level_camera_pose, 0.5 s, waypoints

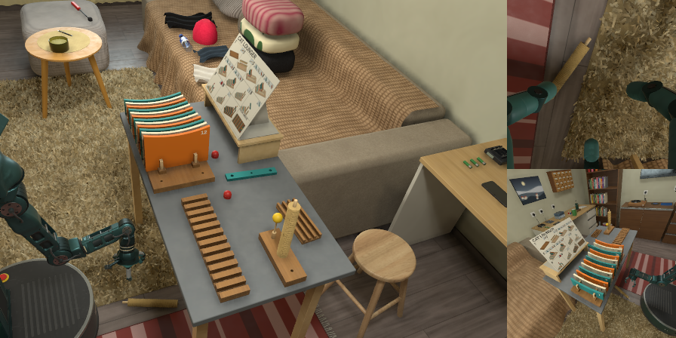R -355 1670 1166, -4 98 21, -17 -21 96, 86, tips 0 -51 153, 44 26 152, -44 26 153. Base. Camera 2014, 8 66 75, 99 -11 0
R411917541496598521483479596086t500500500i500500500m500500500 B500500500

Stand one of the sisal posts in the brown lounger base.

R411948541496598521483479596086
